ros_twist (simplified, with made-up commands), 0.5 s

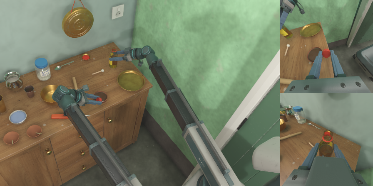R 951 -380 911, 79 37 -50, 42 -91 0, 50. L 766 -111 883, -21 -76 -62, -94 32 -7, 27. Camera 100 436 2039, 37 -51 -78, -70 -71 13

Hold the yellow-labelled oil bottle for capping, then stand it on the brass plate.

right_twist: {linear: {x: 0.000, y: -0.001, z: 0.102}, angular: {x: 0.00, y: 0.01, z: 0.00}}
right_gripper: {position: 0.045}
left_twist: {linear: {x: 0.000, y: 0.000, z: 0.101}, angular: {x: 0.01, y: 0.00, z: 0.00}}
left_gripper: {position: 0.000}
